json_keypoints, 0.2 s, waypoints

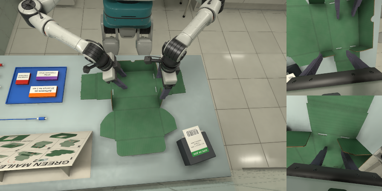R 502 -37 19, -1 43 -90, -100 -3 0, 60. L 573 135 89, 1 0 -100, -100 -3 -1, 101. Base. Camera 923 -36 781, -40 11 -91, 7 99 9
{"right": {"points": [503.2, -89.3, 126.8, 541.9, -36.1, 18.8, 461.8, -38.6, 18.6]}, "left": {"points": [572.8, 134.9, 208.8, 512.8, 132.8, 88.4, 634.2, 136.8, 89.1]}, "base": [0.0, 0.0, 0.000]}

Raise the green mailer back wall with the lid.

{"right": {"points": [502.3, -88.0, 115.1, 541.3, -36.5, 6.4, 461.2, -38.6, 6.2]}, "left": {"points": [526.9, 133.6, 208.7, 463.3, 131.7, 90.6, 583.2, 135.3, 86.9]}, "base": [-0.1, 0.0, 0.000]}
